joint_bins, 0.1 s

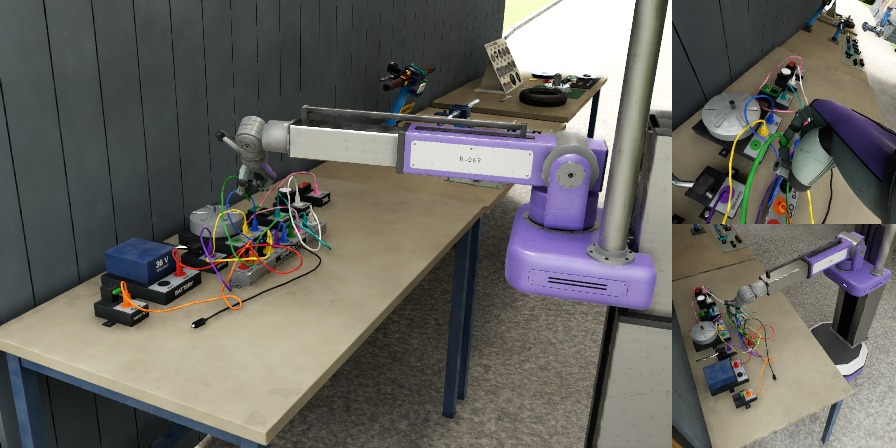R joints -3 91 231 -35 -80 113, 832 -65 188, 37 5 -93, -15 -98 -11, 0, tips 16 37 104, 19 59 104, 7 33 70, -8 29 64, -17 31 57. Torso joints 693. Base. Camera 87 1556 805, 27 -89 -37, -95 -30 1

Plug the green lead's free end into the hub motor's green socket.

129 125 134 123 129 146 0 128 128 128 128 128 128 128 128 128 128 128 128 128 128 128 128 128 128 128
